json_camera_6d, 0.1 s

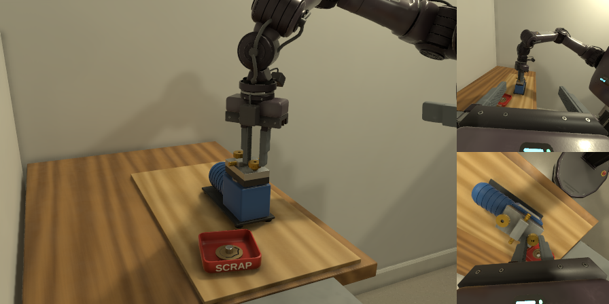R 52 12 830, -1 94 33, 90 16 -42, 23. L 274 -55 472, -41 -20 89, 91 -20 37, 110. Base. Camera 434, 1 -95 -33
{"right": {"position": [0.052, 0.012, 0.830], "rotation": [0.445, -0.288, 0.848, 0.895, 0.158, -0.417], "gripper": 0.023}, "left": {"position": [0.274, -0.055, 0.472], "rotation": [-0.099, -0.959, -0.264, 0.908, -0.195, 0.370], "gripper": 0.110}, "base": [0.000, 0.000, 0.000]}

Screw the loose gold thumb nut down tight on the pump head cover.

{"right": {"position": [0.053, 0.012, 0.830], "rotation": [0.793, -0.192, 0.578, 0.609, 0.269, -0.746], "gripper": 0.033}, "left": {"position": [0.274, -0.054, 0.472], "rotation": [-0.098, -0.960, -0.263, 0.908, -0.195, 0.371], "gripper": 0.110}, "base": [0.000, 0.000, 0.000]}
